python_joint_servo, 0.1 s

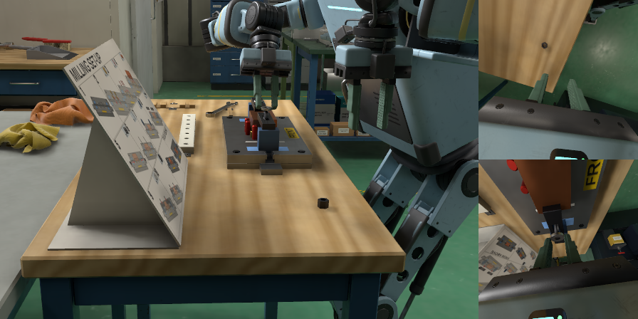R joints 97 26 -80 130 -114 72 21, 352 42 123, 12 53 -84, -99 16 -5, 24. L joints 122 95 -88 137 97 -98 -53, 301 405 163, 0 0 -100, -100 8 0, 39. Torso joints 431. Base. Camera 757 1215 375, -27 -92 -30, -96 28 2
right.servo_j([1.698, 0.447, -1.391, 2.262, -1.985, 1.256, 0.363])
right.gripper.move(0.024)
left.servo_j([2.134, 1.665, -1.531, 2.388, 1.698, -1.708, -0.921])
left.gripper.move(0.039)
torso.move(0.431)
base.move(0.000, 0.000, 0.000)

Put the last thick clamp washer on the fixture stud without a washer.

right.servo_j([1.686, 0.449, -1.400, 2.260, -2.001, 1.250, 0.360])
right.gripper.move(0.000)
